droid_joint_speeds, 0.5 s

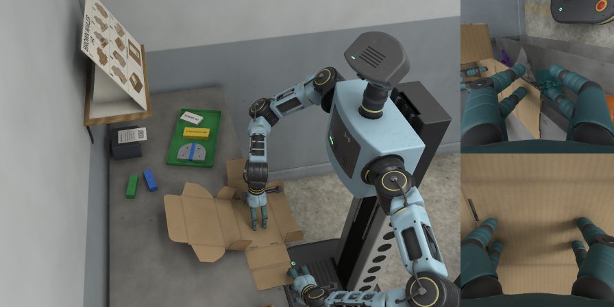R joints 48 25 -76 107 52 -95 -16, 369 -38 15, 0 0 -100, -2 100 0, 104, tips 19 -60 131, 19 60 131, -19 60 131, -19 -60 131. L joints 69 86 -117 114 132 -36 -104, 299 236 -1, 1 -71 -70, -1 70 -71, 30, tips 19 23 131, 19 -23 131, -19 -23 131, -19 23 131. Torso joints 727. Base. Camera 624 830 1249, -13 -69 -72, -98 20 -1

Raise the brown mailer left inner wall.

[0.00, 0.00, 0.00, 0.00, 0.00, 0.00, 0.00, 0.09, 0.000, -0.002, 0.002, 0.000, 0.000, 0.000, 0.000, -0.002, 0.000, 0.000, 0.000, 0.000, -0.01, -0.03, 0.01, 0.02, -0.04, 0.04, 0.06, 0.73, 0.000, 0.000, 0.000, 0.000, 0.000, 0.000, 0.000, 0.000, 0.000, 0.000, 0.000, 0.000, 0.000, 0.000, 0.000, 0.000]
